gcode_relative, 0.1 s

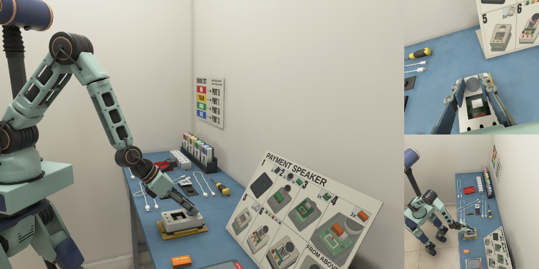R 581 167 892, 54 44 -72, 63 -78 0, 35. Base. Camera 898 -672 1348, -30 93 -22, 95 31 0

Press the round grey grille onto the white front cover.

G91 G1 X0.0 Y0.0 Z0.0 A0.0 B0.0 C0.0 S25.8
